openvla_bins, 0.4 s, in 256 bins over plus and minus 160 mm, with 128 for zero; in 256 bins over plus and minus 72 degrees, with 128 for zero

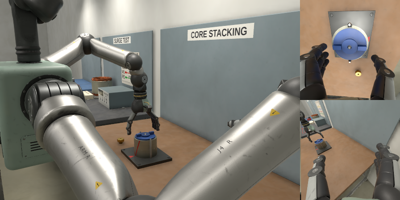R 288 67 630, 13 13 98, 99 7 -14, 126, tips 0 -75 145, 23 74 147, 0 74 147, -23 74 147. L -34 133 1149, 6 97 23, -92 14 -36, 113, tips 0 66 146, 23 -65 147, 0 -64 147, -23 -65 147. Base. Camera 499, -1 -98 -21

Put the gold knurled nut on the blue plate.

128 128 128 128 128 128 255 128 128 128 128 128 128 128 128 128 128 128 128 86 114 173 141 165 126 176 128 123 128 128 139 128 128 139 128 128 138 128 128 128 128
